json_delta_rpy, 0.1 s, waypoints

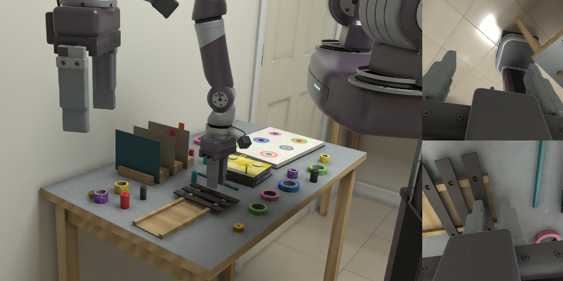R 329 -209 39, 0 1 -100, -54 -84 0, 23. L 466 339 361, 0 0 -100, 0 -100 0, 94. Base. Camera 284 873 515, 6 -95 -32, -99 -8 6

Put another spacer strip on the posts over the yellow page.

{"right": {"position": {"x": 3.6, "y": 14.5, "z": -1.3}, "rotation": {"roll": 0.0, "pitch": -0.2, "yaw": 0.3}}, "left": {"position": {"x": 0.1, "y": 0.2, "z": -0.1}}, "base": {"forward": 0.3, "left": -0.1, "turn_left": 0.0}}
